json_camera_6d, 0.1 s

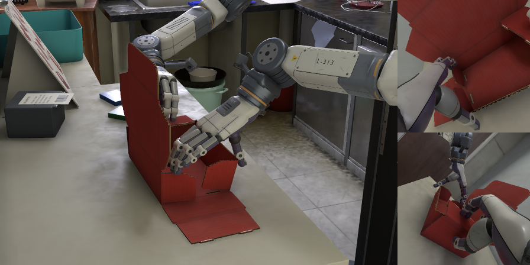R -72 -28 1231, 3 96 -27, 29 -27 -92, 48, tips 15 16 124, 23 79 126, 7 79 125, -10 40 66, -21 39 60. L 27 61 1072, -6 91 40, 91 -11 40, 96, tips 14 12 122, 21 -130 107, 4 -130 108, -13 -131 105, -31 -125 83. Base. Camera 1311, 0 -92 -39
{"right": {"position": [-0.072, -0.028, 1.231], "rotation": [0.957, 0.050, 0.286, 0.289, -0.271, -0.918], "gripper": 0.048, "thumb": [0.015, 0.016, 0.124], "index": [0.023, 0.079, 0.126], "middle": [0.007, 0.079, 0.125], "ring": [-0.010, 0.040, 0.066], "little": [-0.021, 0.039, 0.060]}, "left": {"position": [0.027, 0.061, 1.072], "rotation": [-0.406, -0.389, 0.827, 0.912, -0.111, 0.395], "gripper": 0.096, "thumb": [0.014, 0.012, 0.122], "index": [0.021, -0.130, 0.107], "middle": [0.004, -0.130, 0.108], "ring": [-0.013, -0.131, 0.105], "little": [-0.031, -0.125, 0.083]}, "base": [0.000, 0.000, 0.000]}

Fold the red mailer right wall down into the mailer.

{"right": {"position": [-0.066, -0.012, 1.224], "rotation": [0.945, 0.051, 0.323, 0.326, -0.079, -0.942], "gripper": 0.048, "thumb": [0.015, 0.015, 0.124], "index": [0.023, 0.079, 0.125], "middle": [0.007, 0.079, 0.125], "ring": [-0.010, 0.040, 0.066], "little": [-0.021, 0.039, 0.060]}, "left": {"position": [0.029, 0.067, 1.074], "rotation": [-0.408, -0.389, 0.826, 0.912, -0.144, 0.383], "gripper": 0.096, "thumb": [0.014, 0.011, 0.123], "index": [0.021, -0.130, 0.107], "middle": [0.005, -0.120, 0.114], "ring": [-0.013, -0.131, 0.104], "little": [-0.030, -0.125, 0.084]}, "base": [0.000, 0.000, 0.000]}
